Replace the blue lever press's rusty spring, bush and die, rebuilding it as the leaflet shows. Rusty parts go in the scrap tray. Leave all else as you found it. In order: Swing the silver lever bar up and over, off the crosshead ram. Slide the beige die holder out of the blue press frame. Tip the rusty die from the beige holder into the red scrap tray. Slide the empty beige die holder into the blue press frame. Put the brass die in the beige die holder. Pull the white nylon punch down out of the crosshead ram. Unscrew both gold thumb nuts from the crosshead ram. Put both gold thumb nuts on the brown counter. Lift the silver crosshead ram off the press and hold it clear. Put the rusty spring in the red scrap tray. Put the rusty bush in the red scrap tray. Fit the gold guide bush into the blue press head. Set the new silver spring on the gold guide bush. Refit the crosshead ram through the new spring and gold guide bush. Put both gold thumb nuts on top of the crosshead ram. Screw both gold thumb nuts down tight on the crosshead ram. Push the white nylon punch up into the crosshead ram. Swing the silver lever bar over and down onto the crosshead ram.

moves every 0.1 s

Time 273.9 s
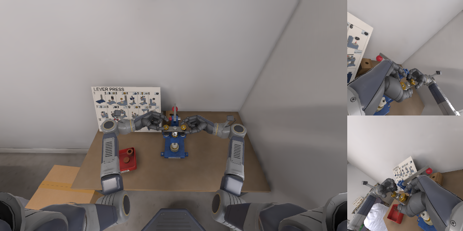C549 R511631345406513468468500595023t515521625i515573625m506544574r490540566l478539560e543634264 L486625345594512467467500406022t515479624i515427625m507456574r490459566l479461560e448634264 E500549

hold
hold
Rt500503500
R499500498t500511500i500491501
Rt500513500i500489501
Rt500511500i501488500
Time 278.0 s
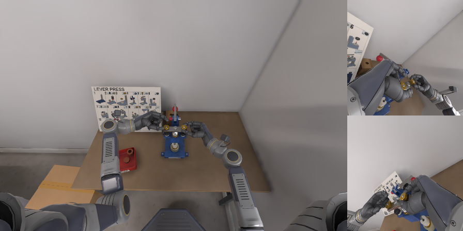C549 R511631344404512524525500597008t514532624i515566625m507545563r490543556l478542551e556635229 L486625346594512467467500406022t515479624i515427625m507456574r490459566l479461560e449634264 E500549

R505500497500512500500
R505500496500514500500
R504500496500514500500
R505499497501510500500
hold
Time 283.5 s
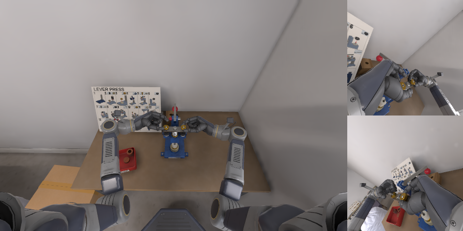C549 R511631345404512476476500597008t515532623i516566626m507544564r490541557l479540552e541635259 L486625346594512467467500406022t515479624i515427625m507456574r490459566l479461560e448634264 E500549

R501499498500512500500t505539480i508457476m500501498r499501499l500501499
R501499499500508500500
hold
Rt506537481i509455475r500501499l500501500
hold
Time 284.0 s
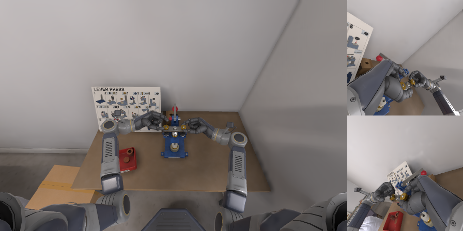C549 R511631345402513486486500599008t515533623i515567626m507545562r490542556l478541551e543636252 L486625346594512467467500406022t515479624i515427625m507456574r490459566l479461560e448634264 E500549

R501500500500502500500
R501500500500507500500
R500500499500512500500
R501500498500514500500
R501500498500513500500
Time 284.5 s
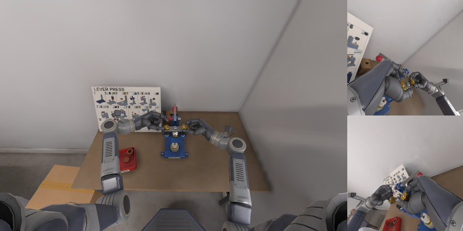C549 R510631345401513501501500600007t515533623i515566625m507545562r490542556l478542551e547637244 L486625346594512467467500406022t515479624i515427625m507456574r490459566l479461560e449634264 E500549

R503500499500509500500
hold
hold
R507500499500506501500
R508500497500512501500
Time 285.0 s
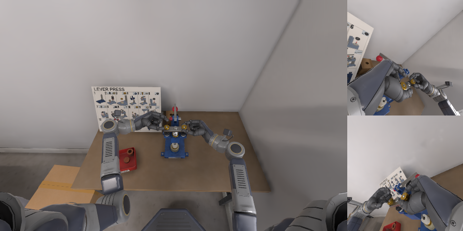C549 R510631344401512510510500599007t515533623i515566625m507545562r490542556l478542551e551637237 L486625346594512467467500406022t515479624i515427625m507456574r490459566l479461560e449634264 E500549

R508500497500514500500
R509500497500514500500i509457477r500501500
R509500497
R510500498500505500500
Rt506534483i509456476
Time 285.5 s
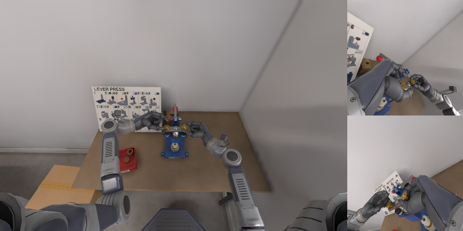C549 R511631344404513523523500597006t515534623i515567626m507545562r490543556l478542551e558635229 L486625345594512467467500406022t515479624i515427625m507456574r490459566l479461560e449634264 E500549

hold
Rt504527488i506465484 L500499498500500501500t500503500i500497500
Rt502510497i502487497 L493498495501499504500
Rt500499500i500501500 L484498491501497507500i500498500
Rt499499500i499502500 L475499486502495511500t500501501
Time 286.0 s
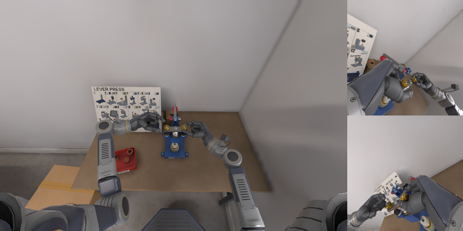C549 R511631344404513524524500597010t515531624i516568626m507545562r490543556l478542551e557635228 L482625344594517469469498405026t515482624i515425625m507456574r490459566l479461560e448634262 E500549

Rt500499499i500503499 L470501483503494514500
Rt500499499i500504500 L469504482503494516500
Rt500488500i500509500m500499505r500498503l501498502 L472508482503494516500
Rt500488501i500505500m500499506r500499503l500499503 L476511482503494516500
R499498499t500491501m500500506r500498506l500498505 L481514481503493516500
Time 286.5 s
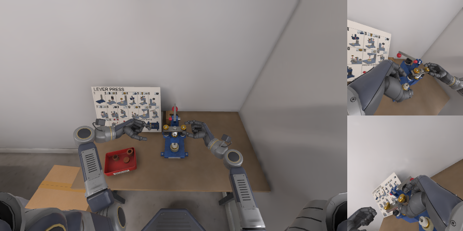C549 R512631344404513525525500597025t515520624i515576626m507544567r490542559l478540554e557635228 L465630334586548484483497401026t515482625i515425625m507456574r490459566l479461560e446636254 E500549

R503490498m500500506r500500504l500500504 L486517480503493516500
R508486496m500500506r500500504 L490519480503494516500
R517504496499499496500r500500502l501500502 L494522481503494516500
R523527496498499492500r500500502l500500502e501500499 L498525482503494516500
R523542496497499489500r500500502e502500499 L500523485502495513500
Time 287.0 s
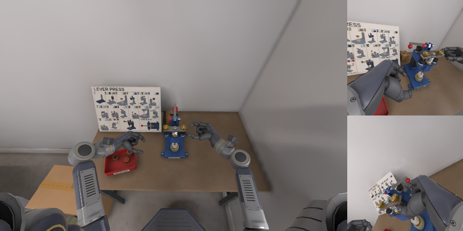C549 R520636343405521524525500597026t515518624i515575626m507544574r490541564l478540558e557635228 L460643325570572496496499400026t515482625i515425625m507456574r490459566l479461560e448637236 E500549

R517547496497499489500l500500501 L502518488502496510500
R503549497498499489500r500499501 L501510493501497506500
R490549497498499489500r500499501
R478546496497499489500l501499501 L500500499
R472542497497499490500
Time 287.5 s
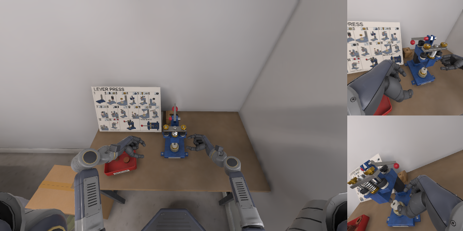C549 R518660342410539521523500597026t515518624i515575626m507544574r490540566l478540559e558635228 L460647323564577499500499400026t515482625i515425625m507456574r490459566l479461560e447635228 E500549

R476532497498499492500
R483522497499500494500
R491511498
R497503499500500499500
hold
hold
